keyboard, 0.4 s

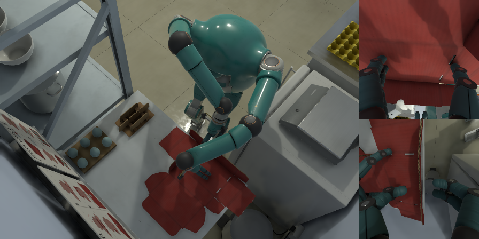R 186 1294 542, -12 96 -27, 66 28 70, 47, tips 0 -31 129, 12 32 131, -12 33 131. L 121 1357 450, 26 94 24, -73 3 68, 126, tips 0 75 145, 12 -75 146, -12 -74 147. Base. Camera 1376, 3 89 45, 100 -4 0

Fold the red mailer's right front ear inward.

R> a2 f10 w86 q2 l10 x2 L> x8
